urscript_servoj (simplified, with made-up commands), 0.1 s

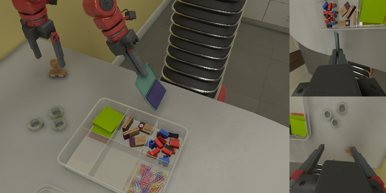R joints 63 29 -33 5 -4 -36 2, 648 -297 189, 0 0 -100, 0 -100 0, 80. L joints -78 26 26 4 -21 -38 21, 561 -26 167, -2 52 -86, 4 -86 -52, 6. Torso joints 680. Camera 1077 226 736, -59 -28 -76, -43 90 1
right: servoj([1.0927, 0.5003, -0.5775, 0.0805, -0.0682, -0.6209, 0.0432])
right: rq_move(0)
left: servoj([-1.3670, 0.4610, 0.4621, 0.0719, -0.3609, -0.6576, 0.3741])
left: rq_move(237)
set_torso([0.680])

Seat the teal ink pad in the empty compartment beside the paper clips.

right: servoj([1.0941, 0.5002, -0.5786, 0.0806, -0.0686, -0.6210, 0.0439])
left: servoj([-1.4197, 0.4391, 0.4900, 0.0905, -0.3708, -0.6368, 0.1694])
left: rq_move(254)
